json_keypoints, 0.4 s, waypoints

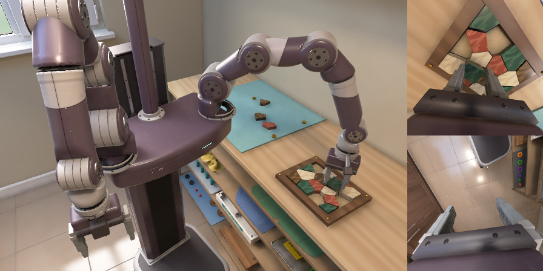R 248 -301 1067, 0 0 -100, 26 96 0, 94. L 422 423 917, 0 0 -100, -92 -40 0, 47. Base. Camera 680 -346 1645, -63 48 -60, 62 78 -2
{"right": {"points": [248.2, -301.7, 1187.1, 233.1, -356.2, 1066.8, 263.1, -246.2, 1067.3]}, "left": {"points": [422.4, 422.8, 1037.0, 391.5, 409.6, 917.1, 452.7, 435.9, 916.9]}, "base": [0.0, 0.0, 0.000]}

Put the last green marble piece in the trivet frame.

{"right": {"points": [248.1, -301.7, 1187.1, 233.0, -356.2, 1066.8, 263.1, -246.2, 1067.3]}, "left": {"points": [422.5, 423.6, 1032.5, 393.4, 411.2, 912.6, 450.9, 435.9, 912.4]}, "base": [0.1, 0.0, 0.000]}
